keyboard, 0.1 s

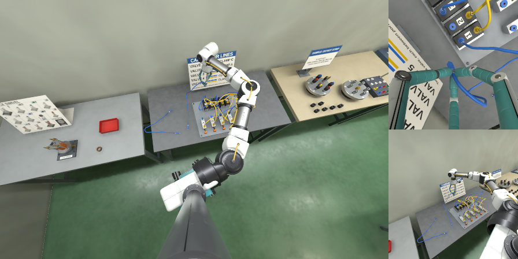R 82 887 747, -6 100 -3, -78 -7 -63, 3, tips 0 -9 199, 6 5 200, -5 4 199. Base. Head -28 69. Camera 1140, 0 93 36, 100 0 0

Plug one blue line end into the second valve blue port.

> d15 f6 s6 k1 e1 j1 z4
